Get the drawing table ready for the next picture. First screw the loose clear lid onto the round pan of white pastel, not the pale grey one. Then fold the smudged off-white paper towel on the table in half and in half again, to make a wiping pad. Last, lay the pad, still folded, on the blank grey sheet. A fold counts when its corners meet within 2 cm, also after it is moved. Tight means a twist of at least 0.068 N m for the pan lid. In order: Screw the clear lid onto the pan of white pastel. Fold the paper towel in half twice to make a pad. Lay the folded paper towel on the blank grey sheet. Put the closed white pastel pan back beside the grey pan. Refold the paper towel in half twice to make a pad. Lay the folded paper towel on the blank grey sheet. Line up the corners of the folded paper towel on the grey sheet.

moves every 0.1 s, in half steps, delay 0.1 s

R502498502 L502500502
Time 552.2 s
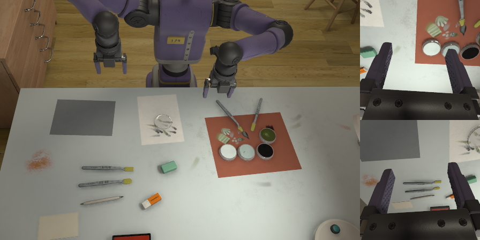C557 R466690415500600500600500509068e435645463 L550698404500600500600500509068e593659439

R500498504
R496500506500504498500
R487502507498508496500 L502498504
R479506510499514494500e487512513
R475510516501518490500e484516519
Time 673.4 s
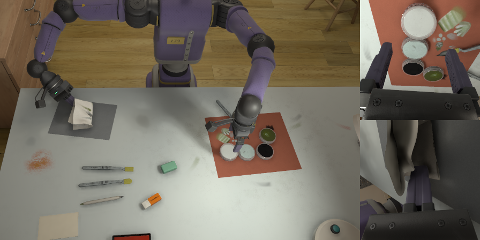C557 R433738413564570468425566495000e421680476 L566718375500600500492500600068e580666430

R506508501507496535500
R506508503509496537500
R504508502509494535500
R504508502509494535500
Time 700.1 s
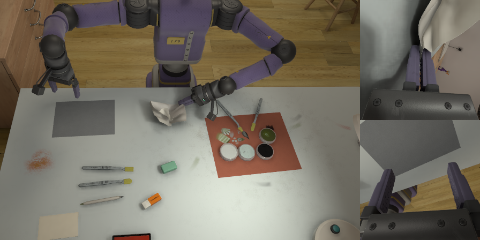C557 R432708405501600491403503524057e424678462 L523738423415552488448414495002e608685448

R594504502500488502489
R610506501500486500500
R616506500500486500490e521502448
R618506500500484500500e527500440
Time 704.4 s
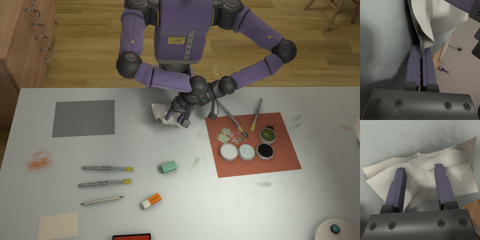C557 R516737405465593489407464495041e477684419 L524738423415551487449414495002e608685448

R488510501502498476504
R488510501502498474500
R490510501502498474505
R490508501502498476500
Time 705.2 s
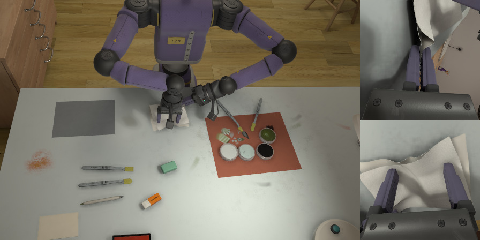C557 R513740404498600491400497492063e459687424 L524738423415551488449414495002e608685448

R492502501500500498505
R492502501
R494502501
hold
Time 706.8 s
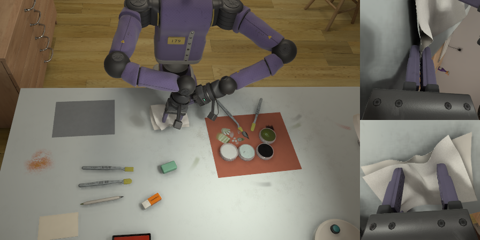C557 R516739403484598491402483492037e468686421 L524738423415551487449414495002e608685448

R498510498501498468500
R492508499500498478507
R490504499499500492516
R490504499500500498500
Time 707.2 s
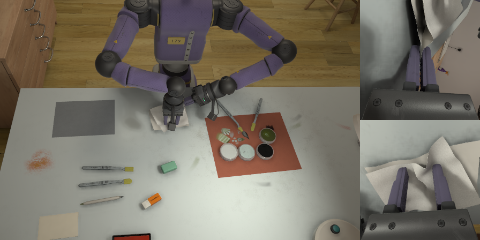C557 R515740403501600492400500492031e461688423 L524738423415551487449414495002e608685448

R488502501500500498519
R486502501500500500500
R488502501
hold
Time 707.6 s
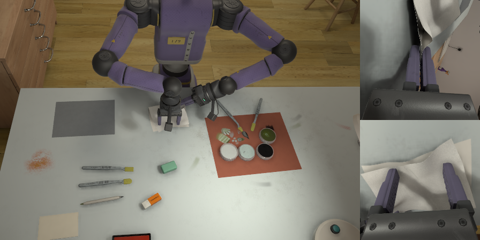C557 R513740402501600492400500492056e459688424 L524738423415551487449414495002e608685448

hold
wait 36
R498494502
R498484502
R498468502498500500500
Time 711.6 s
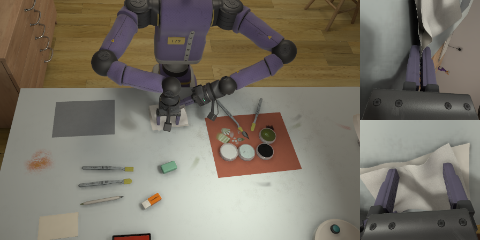C557 R513739402501600492400500492056e459687424 L524738423415552488449414495002e608685448

R498456502
R496450502500502498500
R490450501503504494504
R478460502505510486500
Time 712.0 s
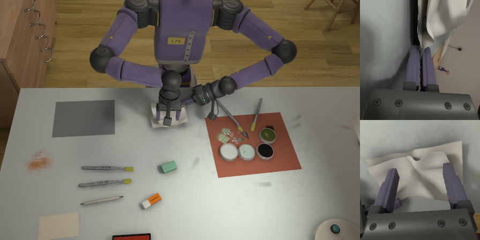C557 R512731402501600491400501492056e458683424 L524738423415552488449414495002e608685448

R464470503508516477500
R450478502511522469500
R442484499515526465500
R442484501517526465500
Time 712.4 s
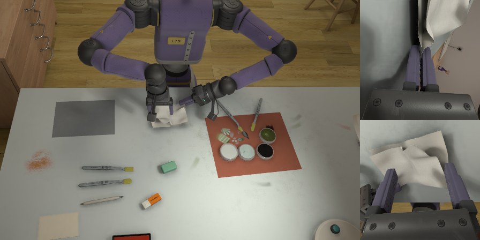C557 R503723402521598497402521507060e443683433 L524738423415552488449414495002e608685448

R448486502517524469500
R462490501514516477500
R478494500509510487500
R490496501
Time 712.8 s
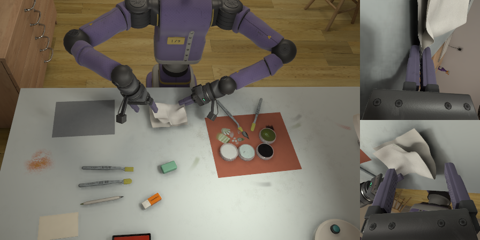C557 R493721402541591503411539525060e435684441 L523738423415552488448414495002e608685448

R498498502500502498500
hold
hold
hold
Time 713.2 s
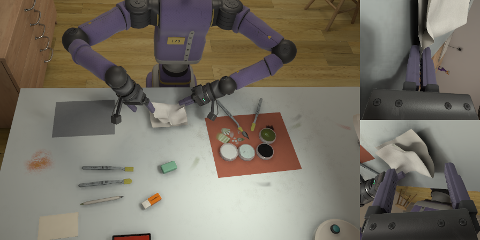C557 R492720402543590503413540527060e434684442 L524738423415552488449414495002e608685448

hold
R504500504
hold
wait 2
R508502501499494494496
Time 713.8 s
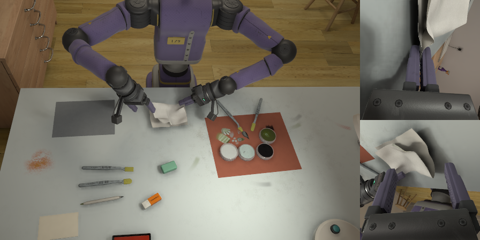C557 R492721402543590503413540527060e434684442 L524738423415552488449414495002e608685448

R514506499497490486486
R520510496492484475500
R527514494487478467487
R531516495485476463500
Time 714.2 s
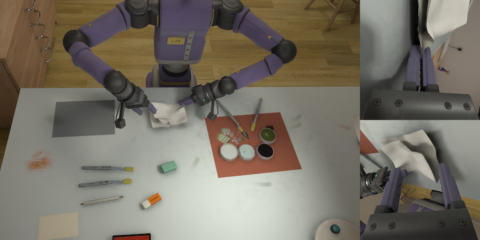C557 R497723400557582505419556514036e434687442 L524738423415552488448414495002e608685448

R533516495485478461493
R531514495485482467500
R528516498488488477495e511518493
R526516502493494487500
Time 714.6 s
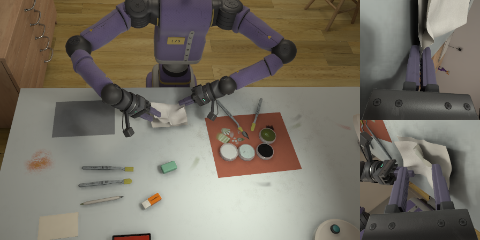C557 R503727399575566506434575496024e436693442 L524738423415552488448414495002e608685448

R524516504
R522516504
R520516504500500500500
R516512505
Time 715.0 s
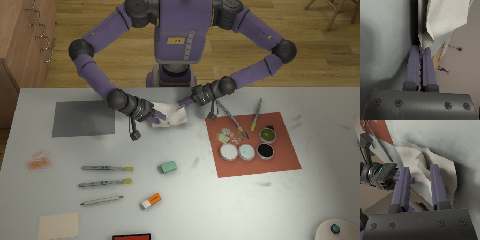C557 R508731399576564507436577495024e438695441 L524738423415552488449414495002e608685448

R510506505500500500476
R506502503
hold
hold
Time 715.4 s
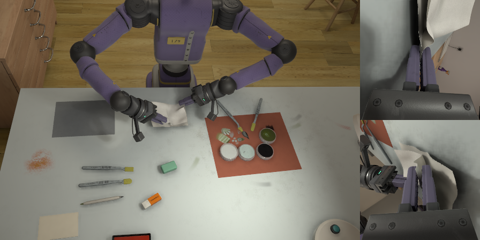C557 R510732399576564507436577495002e438696440 L524738423415552488449414495002e608685448

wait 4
R500498502
hold
hold
R500498504 L498496504500500500510
L496494504500500500516
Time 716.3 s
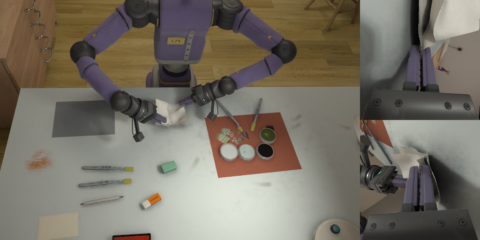C557 R510732399576564507436577495002e438696440 L523737423415552488449414495004e608684448

L496492504
L502496504500500500505
L508494505
L518494506500500498507
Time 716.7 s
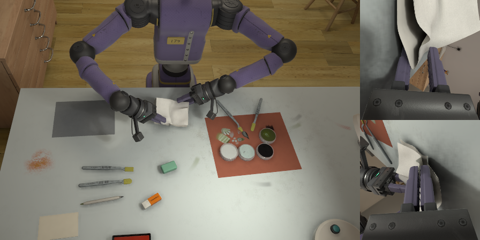C557 R509732399576564507436577495002e438696440 L523736423415551488449414496021e609684448

L528486504e522510530
L536484501500500500504e528516543
L533486489500502500500
L526488476500502500505
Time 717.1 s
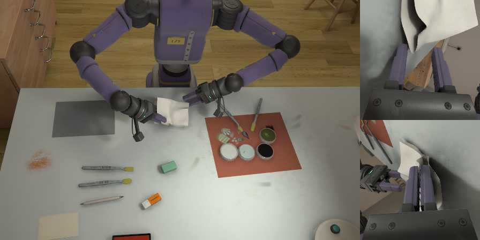C557 R510732400576564507436577495002e438695440 L530733422415551488449414496031e614685455

L518490459502502500500
L512492449502504500500
L509492445502504500500
L508494449502504500500
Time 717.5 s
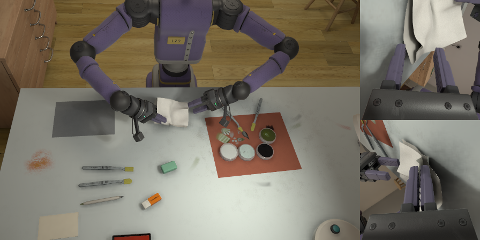C557 R510732399576564507436577495002e438695440 L534731411415552491449414496036e612688453

L507494462
L504496476
L501498490
R500498502
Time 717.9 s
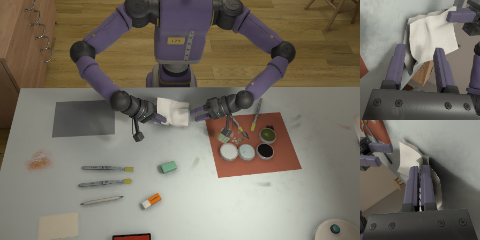C557 R510732399576564507436577495002e438695440 L535731405415551493449414496036e609689450

L500498502500500500500
hold
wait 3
R500492502499500494500
R500484502499500486500
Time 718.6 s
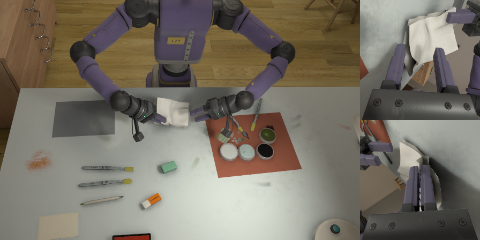C557 R510732399577564507436577495002e438696441 L535731405415551493449414496036e609689450

R498474504502500478500
R496468502502500474500
R496472502502500476500
R498480502501500484500
